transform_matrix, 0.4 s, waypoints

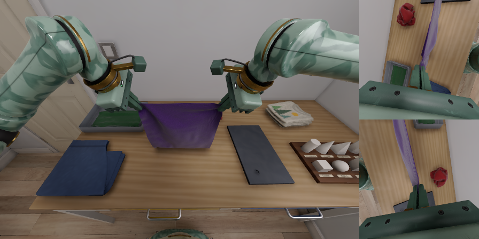R 448 -135 344, 37 20 -91, 92 1 38, 2. L 448 131 350, 37 -24 -90, -92 0 -38, 2. Base. Head 0 46. Camera 146 0 598, 70 0 -72, 0 -100 0
right matrix: -0.084 0.925 0.372 0.448 0.980 0.009 0.201 -0.135 0.182 0.381 -0.906 0.344; gripper: 0.002
left matrix: -0.088 -0.925 0.370 0.448 -0.970 -0.004 -0.242 0.131 0.226 -0.380 -0.897 0.350; gripper: 0.002
base: 0.000 0.000 0.000
head: -0.001 0.800

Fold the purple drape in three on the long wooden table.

right matrix: -0.080 0.933 0.352 0.423 0.980 0.009 0.201 -0.135 0.184 0.361 -0.914 0.323
left matrix: -0.087 -0.933 0.349 0.423 -0.970 -0.001 -0.245 0.130 0.228 -0.360 -0.905 0.329
